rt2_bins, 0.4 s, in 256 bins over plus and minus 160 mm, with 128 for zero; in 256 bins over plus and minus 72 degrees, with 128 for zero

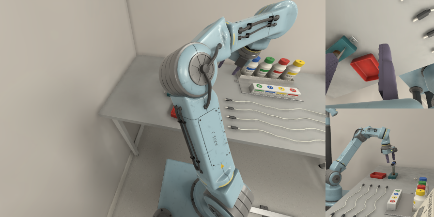R 505 -11 183, 17 6 -98, -44 -89 -13, 56. Camera 13 200 490, 60 12 -79, 20 -98 0

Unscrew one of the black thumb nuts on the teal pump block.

0 134 208 129 130 115 149 57
